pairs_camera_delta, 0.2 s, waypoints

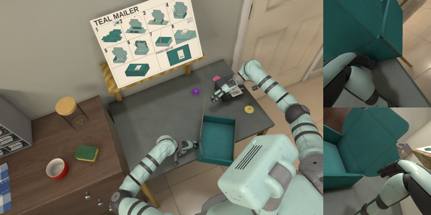R 302 -43 1170, -22 65 73, -89 17 -42, 81, tips 13 -11 103, 18 89 104, 3 90 105. L 135 222 1162, 15 52 84, -87 47 -14, 81, tips 13 11 102, 18 -89 104, 3 -90 105. Base. Camera 1876, -12 -54 -84

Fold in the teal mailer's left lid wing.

R: position x=-1 y=-1 z=+1 thumb thumb_x=+0 thumb_y=+0 thumb_z=+1 index index_x=+0 index_y=+1 index_z=-1 middle middle_x=+1 middle_y=+0 middle_z=+0 | L: position x=+0 y=+4 z=+5 rotation rx=-0.6 ry=-0.3 rz=+0.3 thumb thumb_x=+1 thumb_y=-1 thumb_z=+0 index index_x=+0 index_y=+2 index_z=+1 middle middle_x=+0 middle_y=+0 middle_z=+1 | base forward=+0 left=+0 turn_left=+0.0
